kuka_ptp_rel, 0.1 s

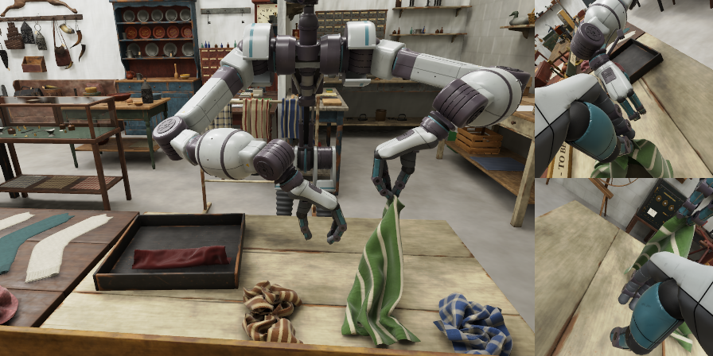R joints 68 31 -67 96 80 -62 -34, 628 48 901, -1 2 -100, 5 100 2, 40, tips 21 28 153, 30 88 155, 6 88 154. L joints 85 57 -73 99 110 -68 -56, 647 218 1047, 0 -2 -100, 0 100 -2, 0, tips 20 -46 154, 31 -61 154, 6 -61 155. Torso joints 533. Base. Camera 1499 11 1402, -93 -11 -36, -11 99 -2

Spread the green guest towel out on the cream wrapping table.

R: GRIP(40.1)
L: PTP_REL {A1 0.04, A2 -0.02, A3 0.03, A4 0.03, A5 0.00, A6 -0.04, A7 0.07}
